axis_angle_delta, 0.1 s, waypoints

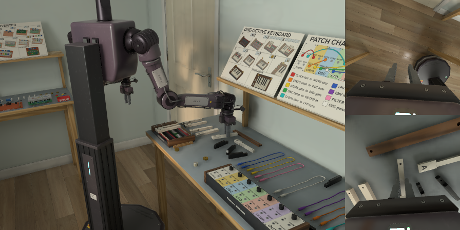R 442 -475 32, 0 0 -100, -64 -77 0, 12. L 534 357 58, 0 0 -100, -29 -96 0, 31. Base. Camera -1061 -1163 804, 76 54 -37, 56 -83 -4

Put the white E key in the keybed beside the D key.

right position: -2.0 4.7 3.0; rotation: -0.11 0.99 -0.05 0.3; gripper: 0.0
left position: 0.0 0.1 0.0; rotation: -0.97 -0.23 -0.02 0.1
base: 0.0 0.0 0.0
